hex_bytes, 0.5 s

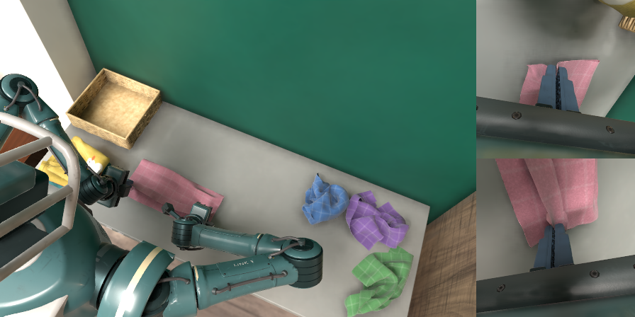R -47 1103 401, 20 85 48, 32 -52 79, 1. L -288 1106 511, 21 85 49, 33 -53 78, 3. Base. Camera 1911, 4 88 48, 100 -5 0

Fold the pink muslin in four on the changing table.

8007A87D692A804801E098027AB7CC9348047FFE1A800800800
